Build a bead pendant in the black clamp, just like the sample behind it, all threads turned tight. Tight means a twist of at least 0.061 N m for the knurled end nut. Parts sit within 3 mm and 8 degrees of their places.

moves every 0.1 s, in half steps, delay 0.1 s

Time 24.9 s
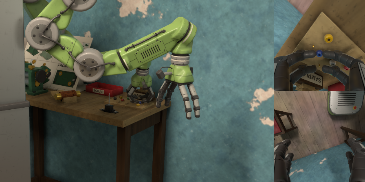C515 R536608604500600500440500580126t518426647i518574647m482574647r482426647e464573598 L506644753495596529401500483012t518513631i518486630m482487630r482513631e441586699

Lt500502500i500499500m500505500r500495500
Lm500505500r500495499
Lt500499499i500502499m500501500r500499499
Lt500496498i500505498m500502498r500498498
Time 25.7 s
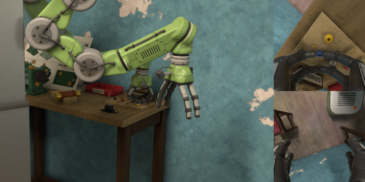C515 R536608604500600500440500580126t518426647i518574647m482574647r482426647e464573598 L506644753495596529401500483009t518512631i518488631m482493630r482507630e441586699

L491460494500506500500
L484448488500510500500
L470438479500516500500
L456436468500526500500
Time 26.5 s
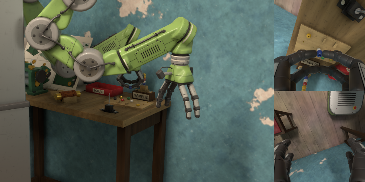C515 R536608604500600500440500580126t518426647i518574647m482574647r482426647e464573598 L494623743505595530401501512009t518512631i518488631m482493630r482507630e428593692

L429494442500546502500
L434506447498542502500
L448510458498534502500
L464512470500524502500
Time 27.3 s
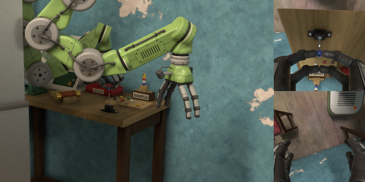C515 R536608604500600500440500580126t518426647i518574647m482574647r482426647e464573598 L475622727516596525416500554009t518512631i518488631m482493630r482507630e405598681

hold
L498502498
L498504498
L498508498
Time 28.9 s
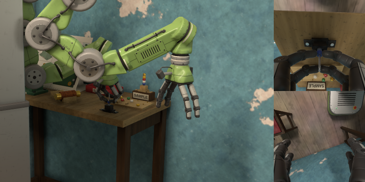C515 R536608604500600500440500580126t518426647i518574647m482574647r482426647e464573598 L475638726515596525415500553009t518512631i518488631m482493630r482507630e400600678

hold
hold
hold
Li500503499
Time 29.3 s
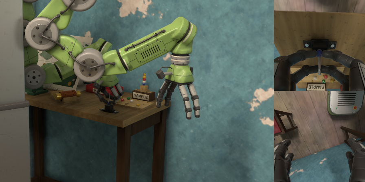C515 R536608604500600500440500580126t518426647i518574647m482574647r482426647e464573598 L475638726516596525415500553009t518512631i518488631m482493630r482507630e399600678

Lt500499500i500501500m500501500r500499500
Lt500501500i500499500m500499500r500501500
Lt500502500m500498500r500502500
Lt500503500i500497500m500498500r500502500
Lt500506500i500494500m500491500r500509500
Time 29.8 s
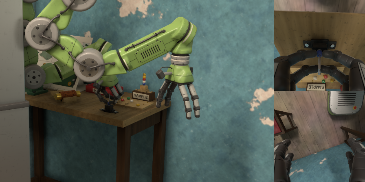C515 R536608604500600500440500580126t518426647i518574647m482574647r482426647e464573598 L475638726516596524415500553009t518512631i518487631m482493630r482508630e399600678

Li500494500m500490501r500510501
Li500497500
hold
Lm500498500r500502500
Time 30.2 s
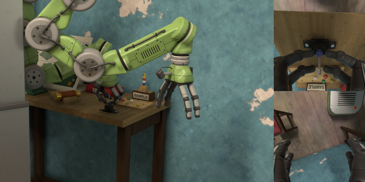C515 R536608604500600500440500580126t518426647i518574647m482574647r482426647e464573598 L475638726516596524415500553021t518519631i518481631m482483630r482517631e399600678

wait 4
L498498500
L498492500
L498482500
L498468500
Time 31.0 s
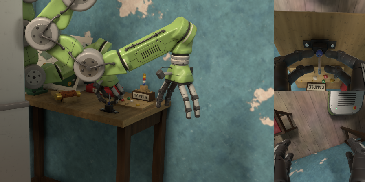C515 R536608604500600500440500580126t518426647i518574647m482574647r482426647e464573598 L475638726516596524415500553022t518519631i518481631m482482631r482519631e399600678

L498456500
L503448505500502500500
L509448514500506500500
L522458531500510500500
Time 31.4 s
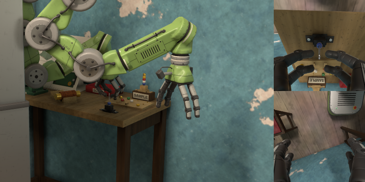C515 R536608604500600500440500580126t518426647i518574647m482574647r482426647e464573598 L475629727516596525416500554022t518519631i518481631m482482631r482519631e402600679

L537470547500516500500
L552490562500522500500
L560506574500526500500
L561522577500526500500
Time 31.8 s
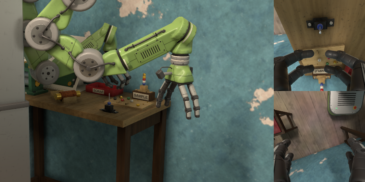C515 R536608604500600500440500580126t518426647i518574647m482574647r482426647e464573598 L483623736519596522423500563022t518519631i518481631m482481631r482519631e413597686

L560532574500526498500
L553538567502524498500
L543538554502520498500
L529530537500514498500
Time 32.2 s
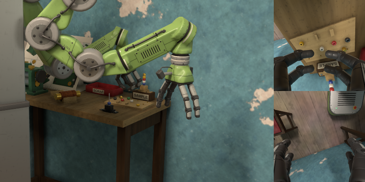C515 R536608604500600500440500580126t518426647i518574647m482574647r482426647e464573598 L495629750521596518434500575022t518519631i518481631m482481631r482519631e424593697

L518520522500510498500
L508510510
hold
hold
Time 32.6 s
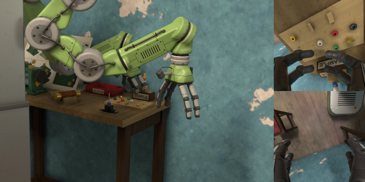C515 R536608604500600500440500580126t518426647i518574647m482574647r482426647e464573598 L501634757523596516442500582022t518519631i518481631m482481631r482519631e428591701

hold
L496504499
L496510499
L495518497
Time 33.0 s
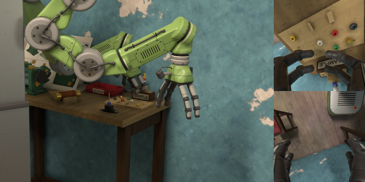C515 R536608604500600500440500580126t518426647i518574647m482574647r482426647e464573598 L501635758524596517442500581022t518519631i518481631m482481631r482519631e427591701

L495524497
L495528497
L496526499
L496522499
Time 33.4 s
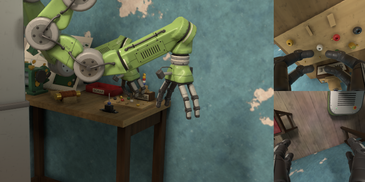C515 R536608604500600500440500580126t518426647i518574647m482574647r482426647e464573598 L501640757523596517442500581022t518519631i518481631m482481631r482519631e426592700

L498514500
L498510500
hold
hold
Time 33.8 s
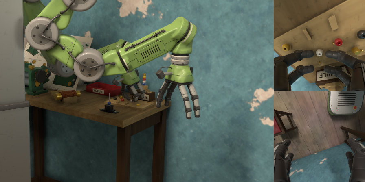C515 R536608604500600500440500580126t518426647i518574647m482574647r482426647e464573598 L501644757524596517442500581022t518519631i518481631m482481631r482519631e426593699

hold
Lt500494500i500505500m500505500r500495500
L498500500
Li500505500m500505500r500495500
Lt500497500i500506500m500505500r500495500
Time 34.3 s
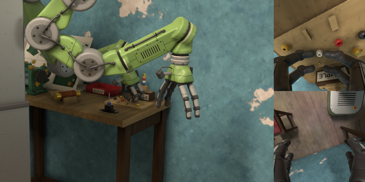C515 R536608604500600500440500580126t518426647i518574647m482574647r482426647e464573598 L501644757524596517442500581014t518514631i518485631m482485631r482516631e426593699

Lt500497500i500506500m500505500r500495500
Lt500502499i500500499m500505500r500495500
Lm500505500r500495500
Lm500505500r500495500
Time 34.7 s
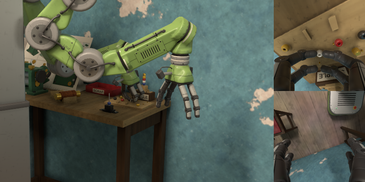C515 R536608604500600500440500580126t518426647i518574647m482574647r482426647e464573598 L501644757524596517442500581010t518513632i518488632m482490631r482510631e426593699

Lt500498499i500503499m500501499r500499499
Lt500496499i500505499m500502498r500498498
Lt500497501i500502501m500503500r500497500
Lt500499499i500501499m500502499r500498499
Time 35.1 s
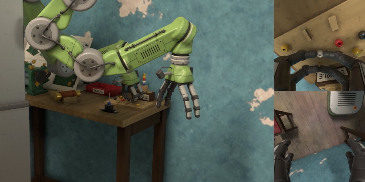C515 R536608604500600500440500580126t518426647i518574647m482574647r482426647e464573598 L501644757524596517442500581010t518514630i518488630m482493630r482507631e426593699

Lt500498499i500503498m500503499r500497499
Lt500497499i500505498m500504498r500496498
L498496500i500504498
L498492498t500497499
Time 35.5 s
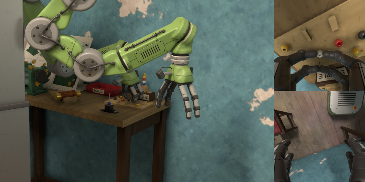C515 R536608604500600500440500580126t518426647i518574647m482574647r482426647e464573598 L501644757524596517442500581009t518513630i518488631m482494630r482507631e426593699

L498482498
L497468497
L488450489500496500500
L479434475500490500500
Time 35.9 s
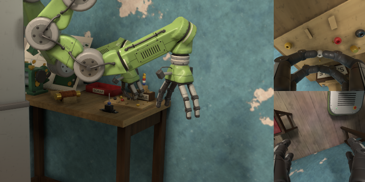C515 R536608604500600500440500580126t518426647i518574647m482574647r482426647e464573598 L500640757524596517442500581009t518513631i518488631m482494631r482506631e426592699

L466430458500484500500
L453430443500480500500
L442440428500476500500
L434456418500472500500e455520453
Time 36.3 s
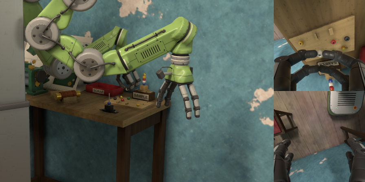C515 R536608604500600500440500580126t518426647i518574647m482574647r482426647e464573598 L494626749522595520434500575009t518513631i518488631m482494631r482506631e421594694

L434476416500470502500e449520452
L437496421498472502500e444516455
L448508438498476502500e449510462
L462514457500484502500e461508473
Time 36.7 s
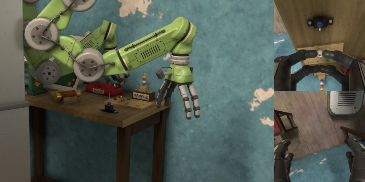C515 R536608604500600500440500580126t518426647i518574647m482574647r482426647e464573598 L482620734519595524421500562009t518513631i518488631m482494631r482506631e410598684

L479512475500490502500e476504487
L490506490e491502496
Le498500500
hold
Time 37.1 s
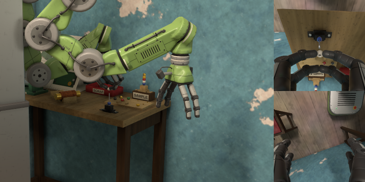C515 R536608604500600500440500580126t518426647i518574647m482574647r482426647e464573598 L475622726516595525415500553009t518513631i518488631m482494631r482506631e404599680

hold
L498502500
L498506498
L500512498
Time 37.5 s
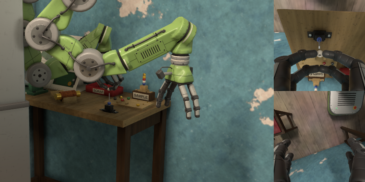C515 R536608604500600500440500580126t518426647i518574647m482574647r482426647e464573598 L475623726515596525415500553009t518513631i518488631m482494631r482506631e404599680

L500516500
L498518500
L498520500
L498528500
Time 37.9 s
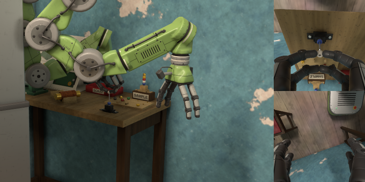C515 R536608604500600500440500580126t518426647i518574647m482574647r482426647e464573598 L475626726515596525415500553009t518513631i518488631m482494631r482506631e403600680

L498532500
L498532500
L498528500
L498520500
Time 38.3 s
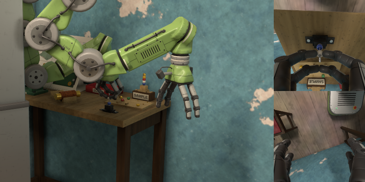C515 R536608604500600500440500580126t518426647i518574647m482574647r482426647e464573598 L475633726515596525415500553009t518513631i518488631m482494631r482506631e401600679

L498510500
L498504500
hold
hold
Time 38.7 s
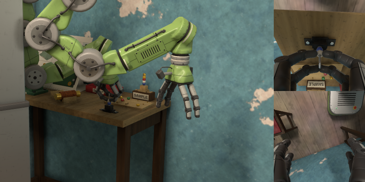C515 R536608604500600500440500580126t518426647i518574647m482574647r482426647e464573598 L475636726515596525415500553009t518513631i518488631m482494631r482506631e400601678

Li500503499m500503499
Lt500499500i500501500m500501500r500499500
Lt500501500i500499500m500499500r500501500
Lt500502500r500501500
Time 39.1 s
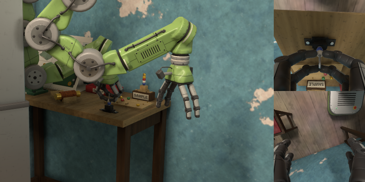C515 R536608604500600500440500580126t518426647i518574647m482574647r482426647e464573598 L475636726515596525415500553009t518513631i518488631m482494631r482507631e400601678

Lt500503500i500497500m500498500r500502500
Lt500504500i500496500m500495500r500505500
Lt500506500i500493500m500489500r500511500
Lt500503500i500495500
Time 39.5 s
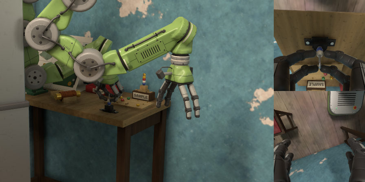C515 R536608604500600500440500580126t518426647i518574647m482574647r482426647e464573598 L475636726515596525415500553016t518517631i518485631m482490631r482510631e400601678

hold
hold
Lr500501499
hold
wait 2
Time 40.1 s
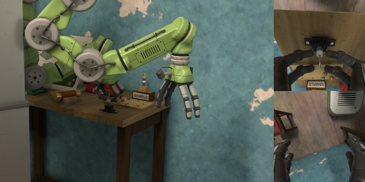C515 R536608604500600500440500580126t518426647i518574647m482574647r482426647e464573598 L475636726515596525415500553022t518519631i518481631m482482631r482519630e400601678

L498496498
L498490498
L498482500
L498466502
L499454506
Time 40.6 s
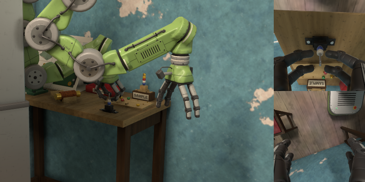C515 R536608604500600500440500580126t518426647i518574647m482574647r482426647e464573598 L475634726515596525415500553022t518519631i518481631m482482631r482519630e401601678

L506450520
L514456540498502500500
L525474563498510500500
L532496581500520500500
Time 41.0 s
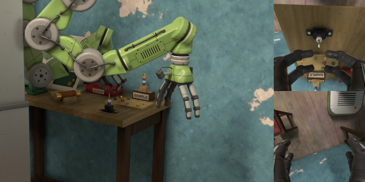C515 R536608604500600500440500580126t518426647i518574647m482574647r482426647e464573598 L477624730516596525416500554022t518519631i518481631m482482631r482519630e407599682

L538516590500538500500
L540528590500554500500
L536538579502560498500
L531540566503558497500
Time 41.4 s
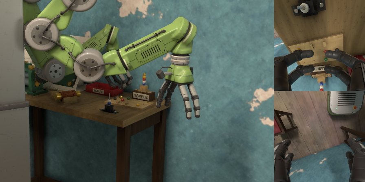C515 R536608604500600500440500580126t518426647i518574647m482574647r482426647e464573598 L485627748521596519432501573022t518519631i518481631m482482631r482519630e417596692

L522534548502544498500
L514522530500528498500
L506512511500514498500
hold
